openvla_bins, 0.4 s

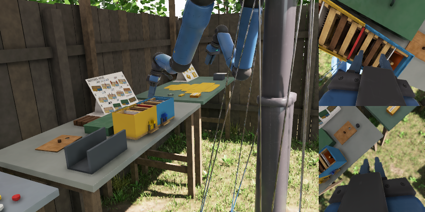R 323 -289 1691, -22 72 66, 86 -17 48, 19. L -49 -68 1561, -23 93 30, 19 -26 95, 50. Base. Camera 505, -6 -97 -25

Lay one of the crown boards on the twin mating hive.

128 128 128 128 128 128 53 114 135 104 124 88 114 135 128 128 128
